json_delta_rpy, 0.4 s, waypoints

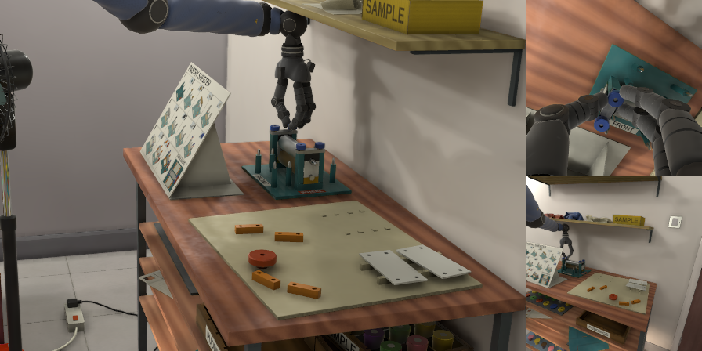R 987 -458 901, -1 -5 -100, -28 -96 5, 15, tips 0 -21 176, 15 17 177, -15 17 177. Base. Camera -1007 -1558 1464, 82 49 -30, 52 -85 4

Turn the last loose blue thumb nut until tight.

{"arm": {"position": {"x": 0.0, "y": 0.9, "z": -0.9}, "rotation": {"roll": 0.1, "pitch": 0.1, "yaw": 0.2}, "grip": 0.14, "thumb": {"thumb_x": 0.0, "thumb_y": -2.3, "thumb_z": 0.0}, "index": {"index_x": 0.0, "index_y": 4.6, "index_z": 0.1}, "middle": {"middle_x": 0.0, "middle_y": 3.3, "middle_z": 0.1}}}
